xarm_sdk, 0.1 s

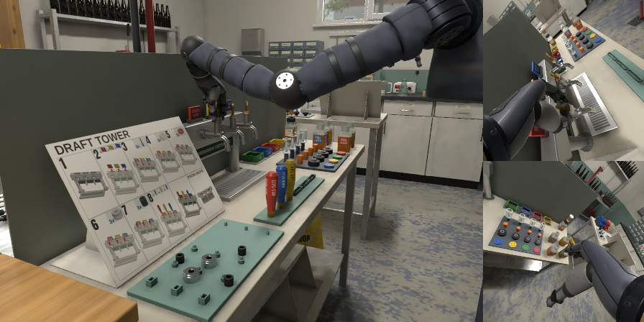R 419 -379 1226, 0 0 -100, 100 0 0, 96, tips 15 -12 123, 21 106 124, 4 106 125, -13 107 122, -28 104 102. L 616 386 1073, 0 0 -100, -46 89 0, 24, tips 16 -27 124, 24 -66 125, 5 -66 125, -10 -43 56, -22 -41 51. Base. Camera -282 1059 1233, 73 -63 -26, -65 -76 0
right.set_servo_cartesian([419.3, -379.1, 1226.2, 180.0, 0.0, 90.0])
right.set_gripper_position(850)
right.move_thumb(15.0, -12.0, 123.1)
right.move_index(21.1, 105.6, 124.2)
right.move_middle(4.0, 106.3, 125.3)
right.move_ring(-12.5, 106.7, 121.6)
right.move_little(-28.1, 104.4, 102.2)
left.set_servo_cartesian([616.3, 386.3, 1072.8, 179.9, 0.1, -152.4])
left.set_gripper_position(210)
left.move_thumb(16.2, -27.0, 124.3)
left.move_index(23.9, -65.8, 125.2)
left.move_middle(5.5, -65.6, 125.2)
left.move_ring(-9.9, -42.6, 56.0)
left.move_little(-22.1, -41.5, 50.6)
base.move(0.0, 0.0, 0.0)

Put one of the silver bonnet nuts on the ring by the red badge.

right.set_servo_cartesian([419.6, -379.4, 1226.1, 180.0, 0.0, 90.0])
left.set_servo_cartesian([617.2, 385.6, 1071.6, 179.9, 0.1, -169.9])
left.set_gripper_position(78)
left.move_thumb(15.2, -39.0, 121.3)
left.move_index(22.9, -59.8, 123.1)
left.move_middle(5.5, -59.6, 123.2)
left.move_ring(-10.0, -42.7, 55.9)
left.move_little(-21.8, -41.5, 50.4)
base.move(0.0, 0.2, 0.0)
